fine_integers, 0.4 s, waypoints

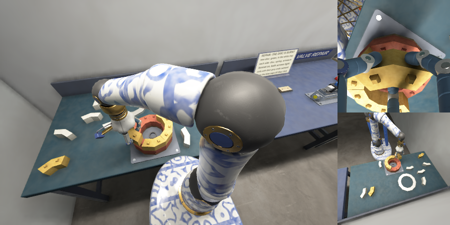R 315 238 159, 2 -2 -100, 100 4 2, 41, tips 0 -28 145, 23 13 146, -28 15 146. Base. Camera 14 134 653, 61 -14 -78, -22 -98 0
31550,23784,15890,21624,22417,-57,4119,0,-2761,14531,2282,1322,14576,-2800,1508,14629,0,0,0

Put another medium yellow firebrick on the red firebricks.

31745,23724,14110,21859,22080,4,2612,0,-1556,14036,411,836,13859,-600,506,13629,5,13,0
